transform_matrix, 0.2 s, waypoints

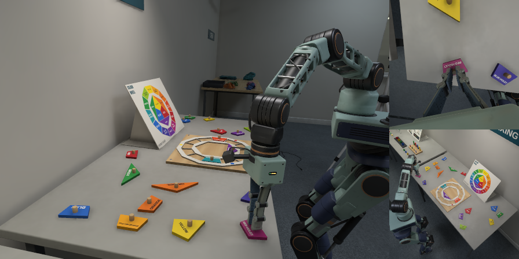R 255 630 34, 0 0 -100, 63 -78 0, 11. Base. Camera 158 1180 427, 43 -85 -29, -89 -46 4
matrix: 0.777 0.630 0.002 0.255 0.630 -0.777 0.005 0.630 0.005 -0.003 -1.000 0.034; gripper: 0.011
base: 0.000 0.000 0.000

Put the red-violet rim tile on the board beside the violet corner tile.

matrix: 0.776 0.631 0.002 0.255 0.631 -0.776 0.005 0.629 0.005 -0.003 -1.000 0.058; gripper: 0.000
